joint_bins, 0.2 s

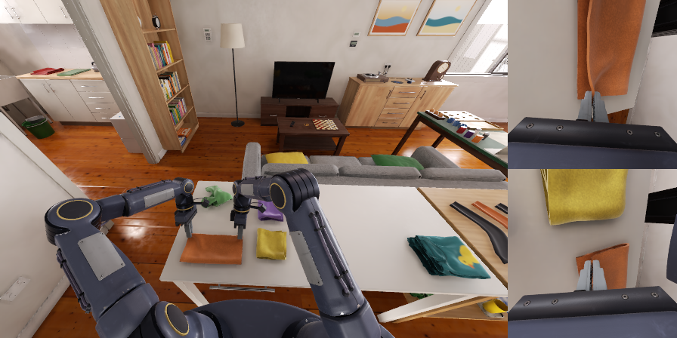R joints -34 70 -10 72 8 69 118, 414 85 888, -44 5 -90, -90 -2 44, 2. L joints 46 58 50 90 -57 87 -63, 410 308 888, -44 -5 -90, -90 0 44, 3. Torso joints 574. Base. Camera 58 7 1595, 75 4 -66, 5 -100 0

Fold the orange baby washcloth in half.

132 137 128 116 129 136 127 0 125 137 125 118 126 133 126 0 129 128 128 128
